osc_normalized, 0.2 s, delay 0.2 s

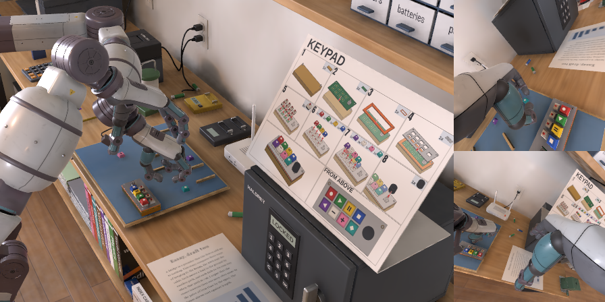R 498 -545 340, 0 0 -100, 100 0 0, 119, tips 21 -14 152, 30 130 154, 6 130 155. L 594 -372 77, 7 -2 -100, -87 48 -7, 11, tips 24 -36 133, 26 -80 136, 8 -55 93. Camera 243 -1536 1018, 34 75 -57, 92 -40 1

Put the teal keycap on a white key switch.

[-0.001, 0.000, 0.000, 0.000, 0.000, 0.000, -1.00, 0.000, 0.000, 0.000, 0.000, 0.000, 0.000, 0.000, 0.000, 0.000, 0.120, 0.007, -0.050, 0.027, 0.026, -0.378, 0.81, 0.000, 0.000, 0.000, 0.000, 0.000, 0.000, 0.000, 0.000, 0.000]
